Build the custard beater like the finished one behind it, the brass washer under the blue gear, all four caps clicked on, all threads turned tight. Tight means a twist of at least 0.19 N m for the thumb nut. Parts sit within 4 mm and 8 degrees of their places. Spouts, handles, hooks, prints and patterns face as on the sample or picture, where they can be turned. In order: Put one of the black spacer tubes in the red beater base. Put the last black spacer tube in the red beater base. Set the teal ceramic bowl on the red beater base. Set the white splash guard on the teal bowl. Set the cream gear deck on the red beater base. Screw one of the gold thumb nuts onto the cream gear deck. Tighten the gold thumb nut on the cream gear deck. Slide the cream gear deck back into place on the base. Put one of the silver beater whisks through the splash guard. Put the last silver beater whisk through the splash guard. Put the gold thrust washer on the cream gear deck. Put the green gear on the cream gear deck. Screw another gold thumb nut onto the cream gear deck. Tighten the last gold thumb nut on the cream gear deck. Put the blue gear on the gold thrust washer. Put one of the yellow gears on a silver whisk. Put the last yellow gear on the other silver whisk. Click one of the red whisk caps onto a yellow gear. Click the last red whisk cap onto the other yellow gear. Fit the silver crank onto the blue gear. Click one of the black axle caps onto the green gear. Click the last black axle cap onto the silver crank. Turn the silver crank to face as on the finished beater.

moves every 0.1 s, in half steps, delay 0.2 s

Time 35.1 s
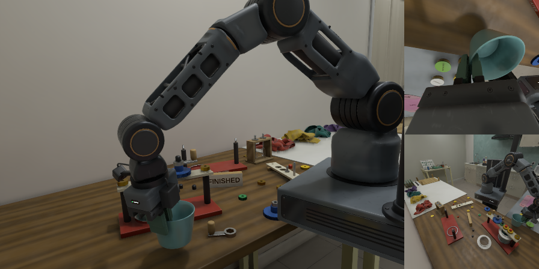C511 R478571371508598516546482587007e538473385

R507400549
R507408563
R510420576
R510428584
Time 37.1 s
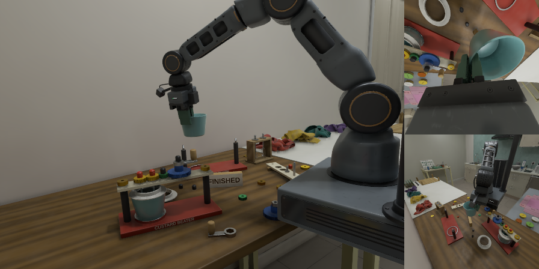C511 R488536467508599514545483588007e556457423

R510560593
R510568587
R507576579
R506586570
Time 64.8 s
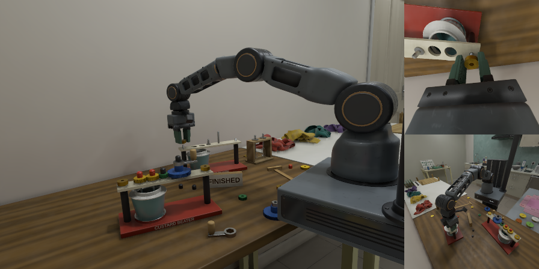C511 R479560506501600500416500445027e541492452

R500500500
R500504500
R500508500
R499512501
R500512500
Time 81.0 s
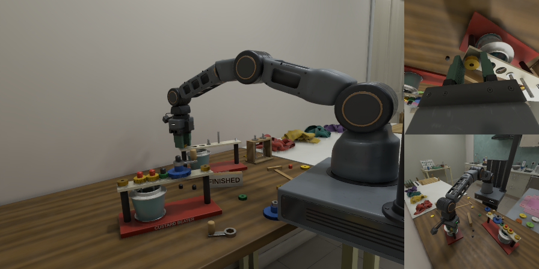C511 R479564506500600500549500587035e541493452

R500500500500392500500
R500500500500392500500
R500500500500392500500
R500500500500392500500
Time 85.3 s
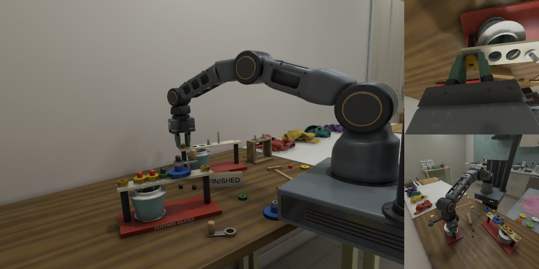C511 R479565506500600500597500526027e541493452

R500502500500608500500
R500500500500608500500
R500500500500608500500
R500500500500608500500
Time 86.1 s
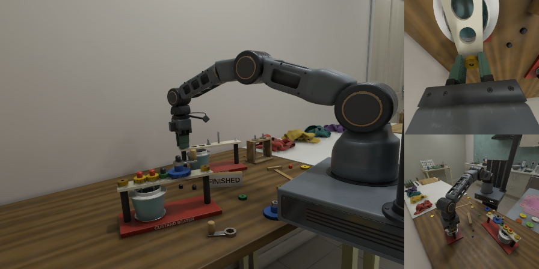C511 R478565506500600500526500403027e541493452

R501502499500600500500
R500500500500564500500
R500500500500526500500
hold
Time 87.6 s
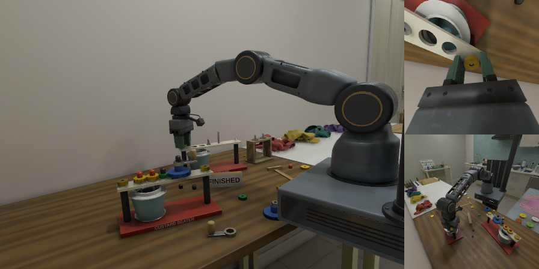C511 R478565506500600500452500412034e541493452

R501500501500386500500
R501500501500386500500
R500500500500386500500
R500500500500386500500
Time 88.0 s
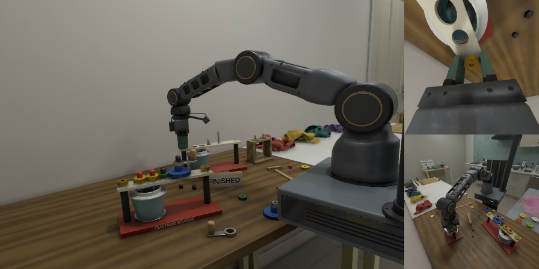C511 R478565506500600500520500402034e541493452

R500500500500388500500
R500500500500386500500
R500500500500386500500
R500500500501388499500
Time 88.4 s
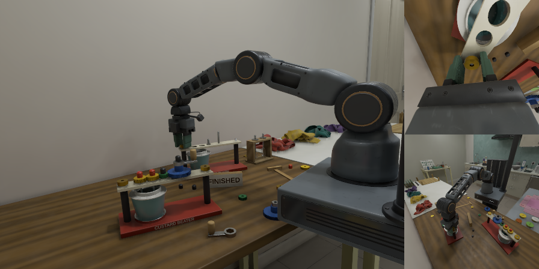C511 R479565506500600500585500448034e541493452

R500500500501388499500
R500500500500386500500
R500500500499386499500
R500500500500388500500
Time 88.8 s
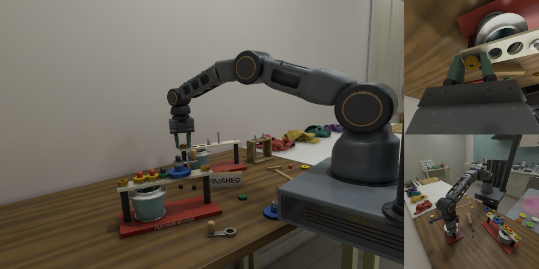C511 R479565506500600500596500527034e541493452

R501500499500388500500
R501498499500386500500
R500500500500394500500
R499500501500432500500
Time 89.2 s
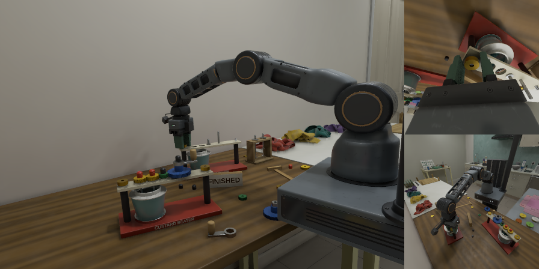C511 R479565506500600500546500589034e541493452

hold
R500500500500496500500
R501500499500500500484
hold
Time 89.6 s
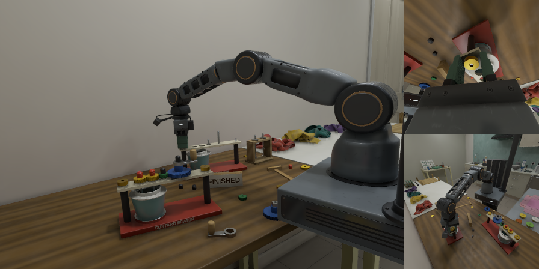C511 R478565506500600500497500600034e541494452

hold
hold
hold
hold
hold
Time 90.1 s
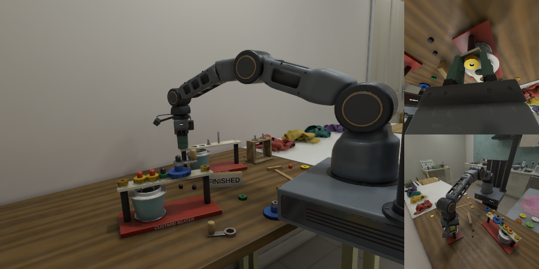C511 R479565506500600500497500600034e541493452

hold
hold
hold
R500500500500546500500
R500500500500592500500
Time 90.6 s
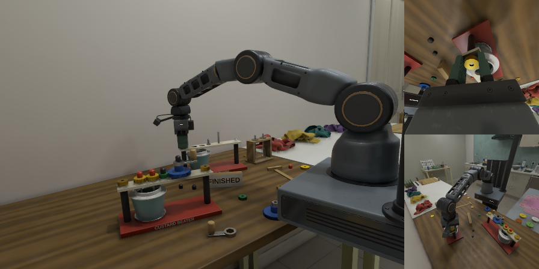C511 R479565506500600500497500600027e541493452

R500500500500612500500
R500500500500612500500
R500500500500612500500
R500500500500614500500
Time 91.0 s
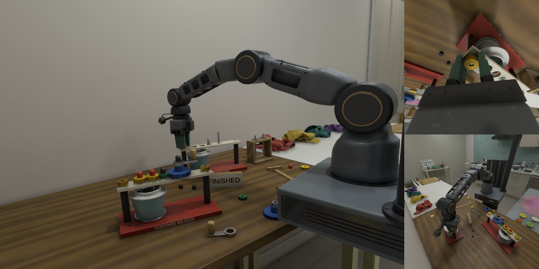C511 R479565506500600500547500588027e541493452

R500500500500612500500
R500500500500612500500
R500500500500612500500
R500500500500614500500
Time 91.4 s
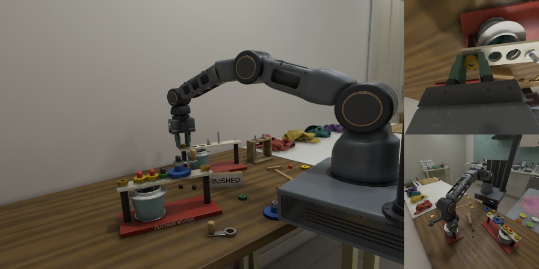C511 R479565506500600500597500526027e541493452

R501500501500614500500
R501500501500612500500
R501500501500612500500
R500500500500612500500
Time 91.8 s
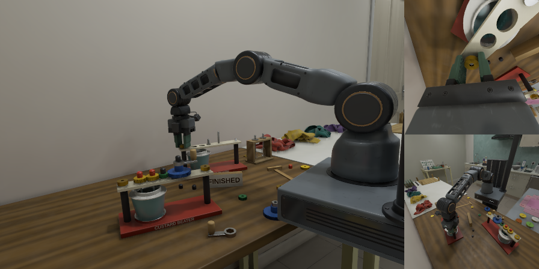C511 R479565506500600500585499447027e541494452

R500500500500612500500
R500500500500614500500
R500500500500614500500
R500498500500606500500
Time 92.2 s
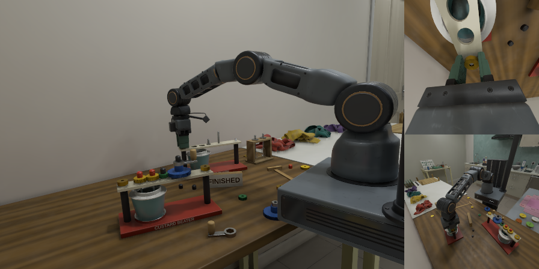C511 R479565506500600500520500402027e541494452

R500498500500568500500
hold
R500498500500504500500
hold
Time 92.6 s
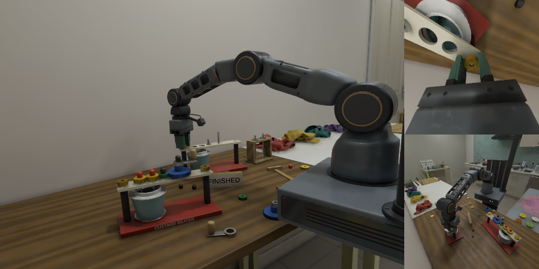C511 R479565506500600499452500412027e541494452

R501498501500500500510
R501498501500500500507
hold
hold
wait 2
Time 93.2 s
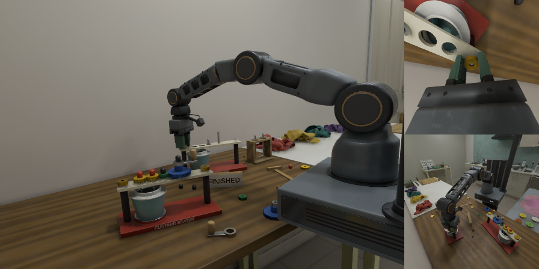C511 R479565506500600500450500413029e541494452

R499502499500492500500
R500502500500454500500
R500500500500412500500
R500500500500392500500
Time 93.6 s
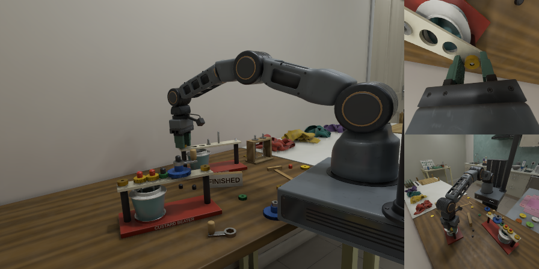C511 R479565506500600500452500412034e541494452

R500500500500386500500
R500500500500386500500
R500500500500386500500
R500500500500386500500
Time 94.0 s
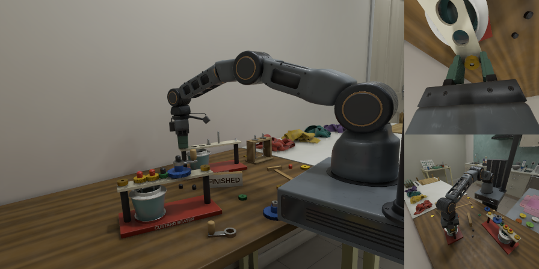C511 R479565506500600500521500402034e541494452

R500500500500384500500
R500500500500386500500
R500500500500388500500
R500498500500386500500
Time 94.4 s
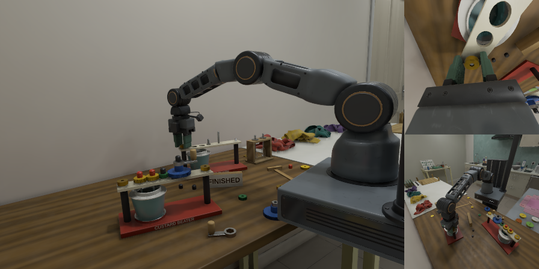C511 R479565506500600500587500450034e541494452

R500498500500386500500
R500500500500384500500
R500502500500386500500
R500500500500386500500
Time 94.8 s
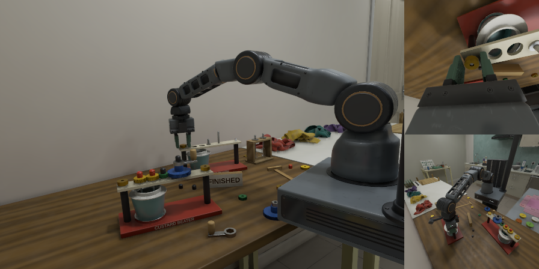C511 R478565506500600500596500529034e541493452

R501500499500394500500
R501500499500432500500
R500500500500474500500
hold
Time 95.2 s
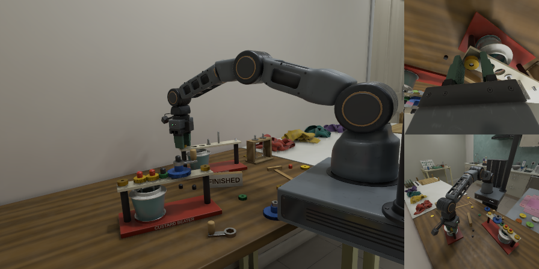C511 R479565506500600500545500590034e541493452

R500500500500500500484
hold
hold
hold
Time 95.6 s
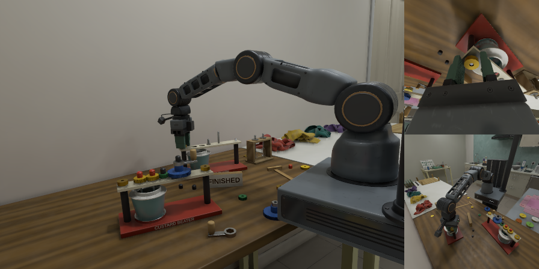C511 R479565506500600500534500594034e541493452

hold
hold
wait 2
R500500500500546500500
R500500500500592500500
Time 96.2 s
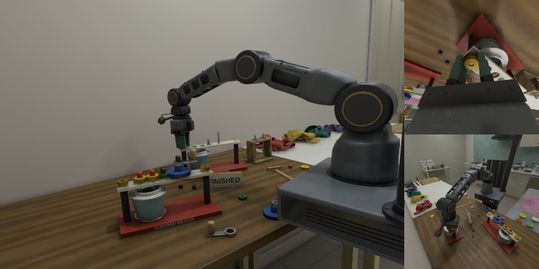C511 R479565506500600500534500594027e541493452

R500500500500612500500
R500500500500614500500
R500500500500614500500
R500500500500616500500
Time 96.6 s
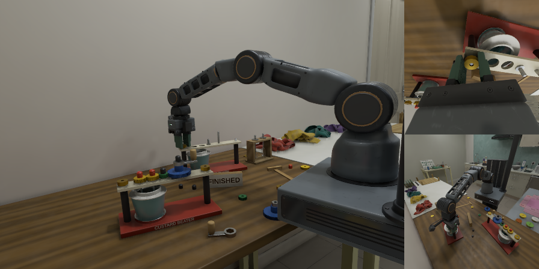C511 R479565506500600500582500557027e541493452

R500500500500616500500
R500500500500614500500
R500500500500614500500
R500498500500612500500
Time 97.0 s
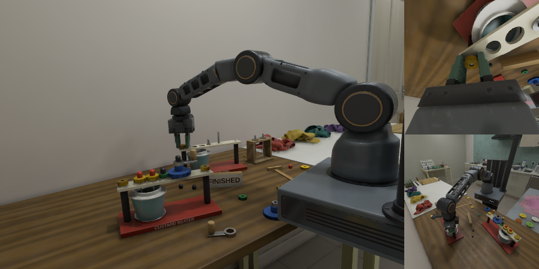C511 R479565506500600500597500477027e541493452

R500500500500462500500
hold
R500500500500440500500
hold
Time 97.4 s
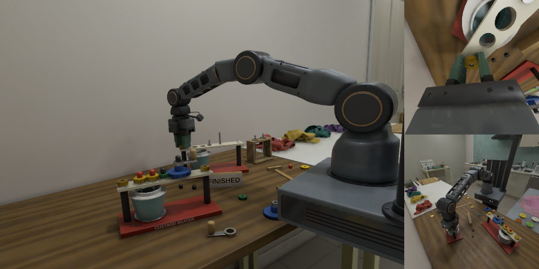C511 R479565506500600500588500452027e541493452

hold
R500500500500508500500
R500500500500516500500
R500500500500514500500
hold
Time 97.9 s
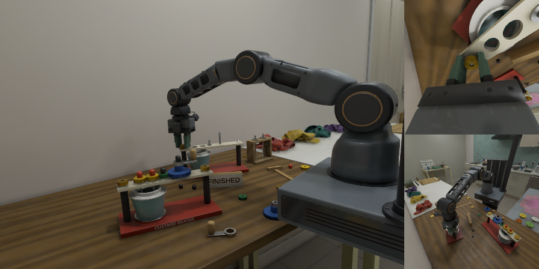C511 R479565506500600500593500462027e541493452

hold
R500500500500512500500
R500500500500520500500
R500500500500518500500
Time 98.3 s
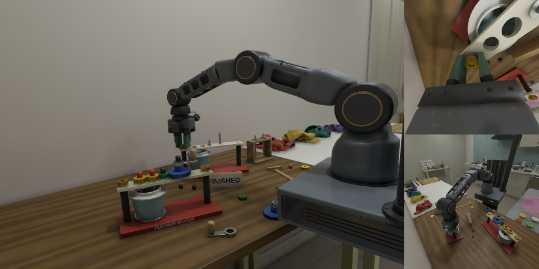C511 R479565506500600500591500458027e541493452

hold
hold
R500500500500526500500
R500500500500550500500
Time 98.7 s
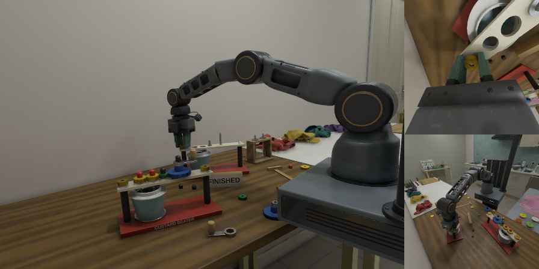C511 R479565506500600500586500449027e541494452

R500500500500542500500
hold
hold
hold
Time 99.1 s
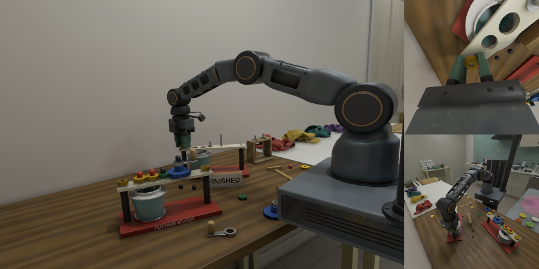C511 R479565506501600500571500430027e541494452

R500500500500526500500
R500500500500548500500
R500500500500540500500
R500500500500516500500
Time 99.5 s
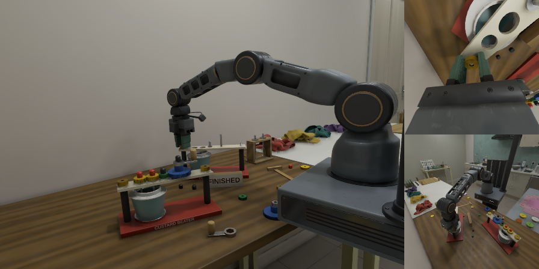C511 R479565506501600500567500426027e541494452

R500500500
hold
R500500500500500500510
R500500500500500500508
hold
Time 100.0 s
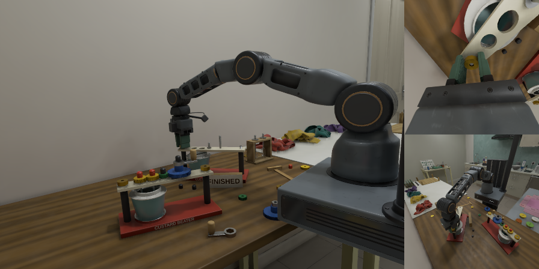C511 R479565506501600500552500415027e541494452

hold
R500500500500492500500
R500500500500454500500
R500500500500414500500
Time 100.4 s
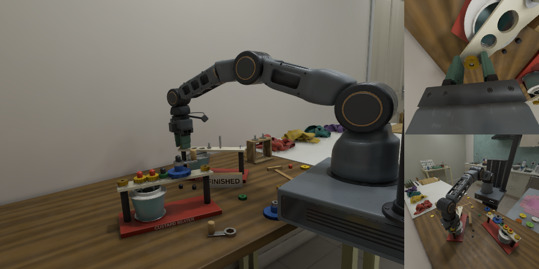C511 R479565506501600500553500415035e541494452

R500500500500392500500
R500500500500394500500
R500500500500432500500
R500498500500472500500
